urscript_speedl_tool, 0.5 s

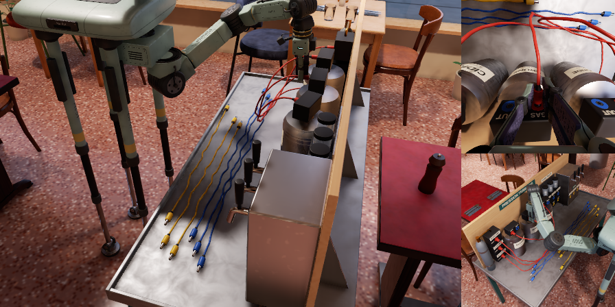R 252 658 1305, 9 100 3, 29 -6 95, 15. Base. Camera 922, 0 62 79, 100 0 0

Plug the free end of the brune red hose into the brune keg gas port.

speedl(in_tool([-0.049, -0.008, -0.007, 0.02, 0.05, 0.04]), a=5)
rq_move(255)
set_base([0.000, 0.000, 0.000])
